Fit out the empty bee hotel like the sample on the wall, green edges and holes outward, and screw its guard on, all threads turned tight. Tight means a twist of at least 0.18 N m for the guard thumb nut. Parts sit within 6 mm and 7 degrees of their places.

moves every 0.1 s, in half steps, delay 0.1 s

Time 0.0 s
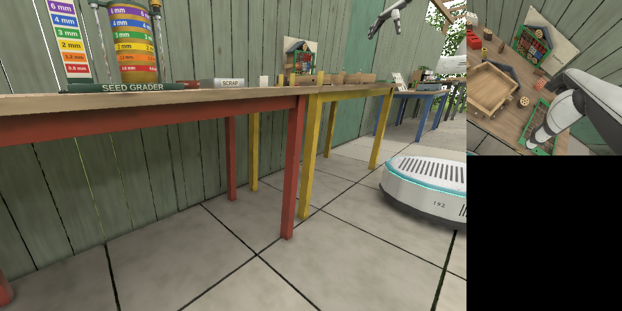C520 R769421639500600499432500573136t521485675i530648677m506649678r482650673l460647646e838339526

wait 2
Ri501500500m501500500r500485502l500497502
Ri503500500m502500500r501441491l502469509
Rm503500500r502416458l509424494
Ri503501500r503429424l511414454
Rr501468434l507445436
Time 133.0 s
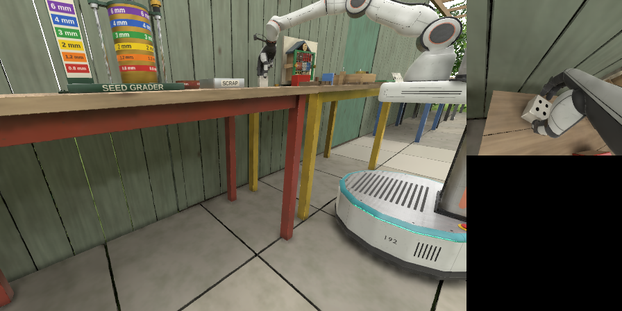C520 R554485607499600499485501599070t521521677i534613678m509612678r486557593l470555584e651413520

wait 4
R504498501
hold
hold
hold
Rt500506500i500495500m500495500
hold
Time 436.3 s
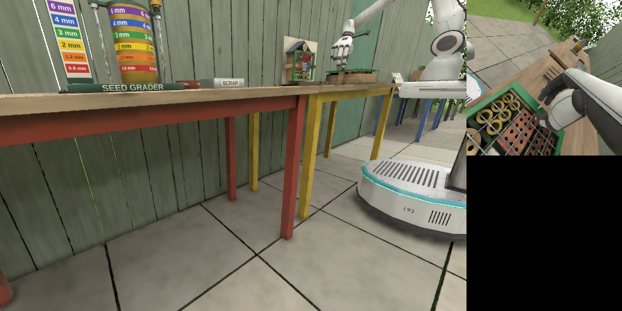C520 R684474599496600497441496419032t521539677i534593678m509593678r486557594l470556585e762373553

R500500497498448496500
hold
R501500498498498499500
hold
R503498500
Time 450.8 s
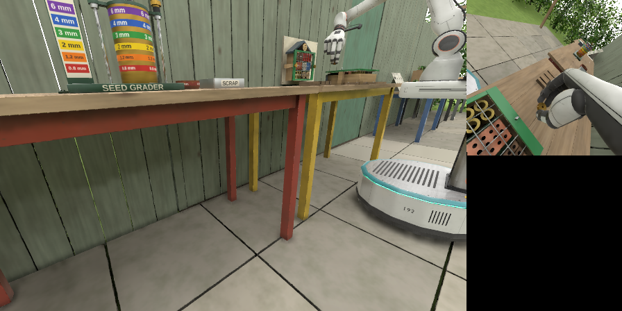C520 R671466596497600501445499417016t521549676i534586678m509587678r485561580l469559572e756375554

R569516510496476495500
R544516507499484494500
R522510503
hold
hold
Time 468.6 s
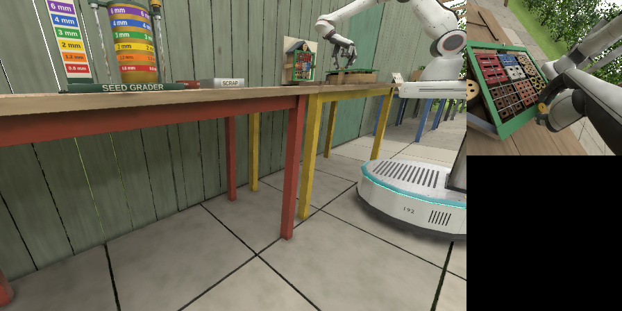C520 R683474598505600496592494462033t521539677i533593678m508594678r486557586l469557579e734386557

R501494498500448503500r500501505l501500502
R502494497502420501500r500500503l500500502
R502492494502402501500m501500500r500500503l500500502
R502494494503396502500l500500502
R503494495503394502500l501500502
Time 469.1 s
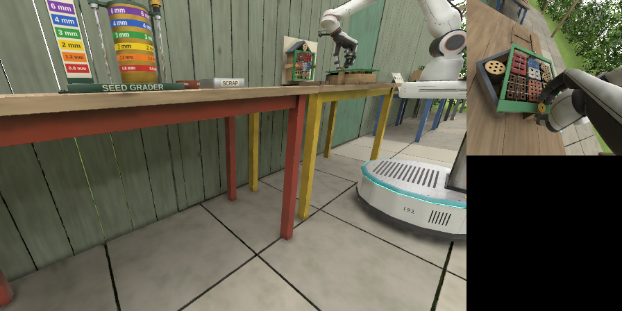C520 R683473598504600499597497524033t521539677i533593678m509594678r486557593l469557582e739380548

R505496496502394501500
R504496498502394501500l501499501
R504496498502396504500l500499501
R505496496502398504500l500499501
R505496496502404504500
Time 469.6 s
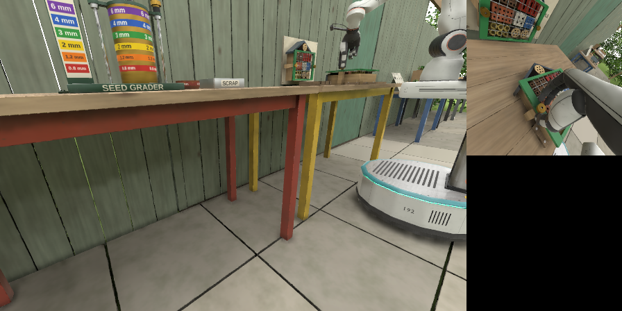C520 R684473598501600502534498594033t521539677i533593678m509594678r486557594l470556584e764369535

R505498496502408504500
R506498499502412504500
R506496499502430504500
R504496501500450503500
R504498501500460503500
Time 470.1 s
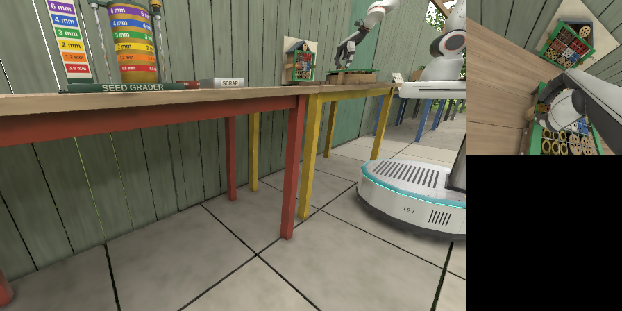C520 R684473597498600502458498591033t521539677i533593678m509594678r486557594l469555584e787368526

R503498502500462503500
R503498502500462503500
R502498501500466503500
R503498502499470502500
R503498502499472502500
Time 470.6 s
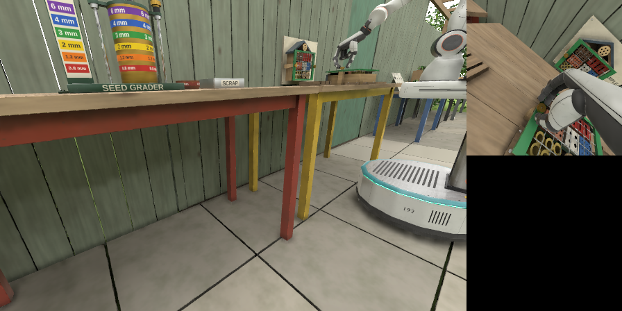C520 R684473597496600501430497571033t521539677i533593678m509594678r486557594l469555584e791369522

R502498501499472502500
R502498501499470502500
R502498501499470502500
R502500501499470502500
R502500501499470502500
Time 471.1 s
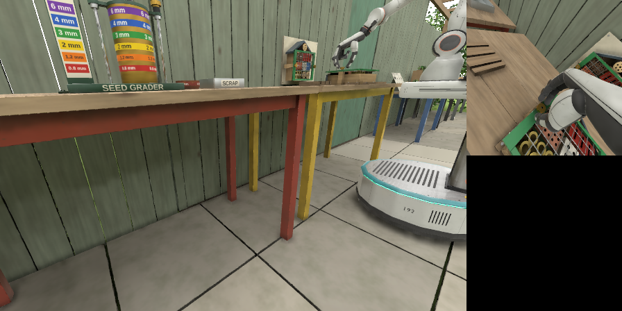C520 R684473597495600500413496549033t521539677i533593678m509594678r486557594l469555584e789368522

R502500501500468500500
R502498501500460500500
R502498501499454502500
R502500501499452502500
R502500501499448502500
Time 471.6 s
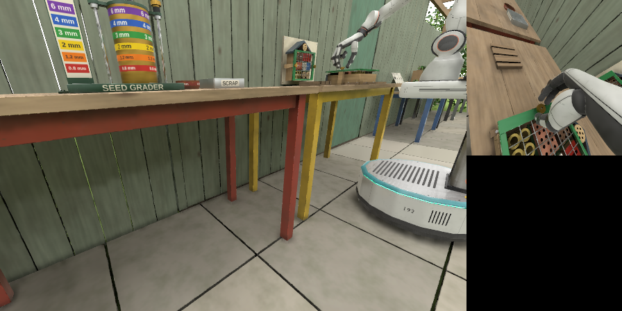C520 R684472597495600498401495515033t521539677i533593678m509594678r486557594l469555584e783368526

R502500504500436500500
R502500504500422500500
R502504504500412500500
R502504501498402499500
R502504501498402499500
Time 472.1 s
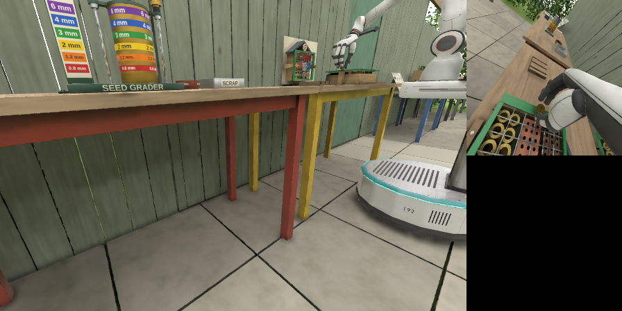C520 R684472598494600497415494448033t521539677i533593678m509594678r486557594l469555584e771369542

R500504503500406497500
R500504503500434497500
R502502501498472496500
hold
hold
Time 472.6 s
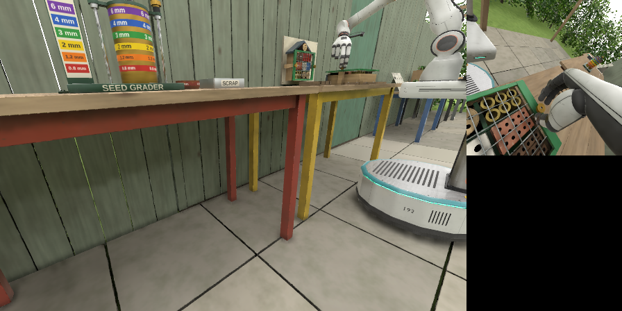C520 R684473598496600495457494410033t521539677i533593678m509594678r486557594l469555584e757376558

R503500500t500501500
Rt500505500i500495500m500495500
R503500500
Rt500505500i500495500
Rt500504500i500495500m500495500
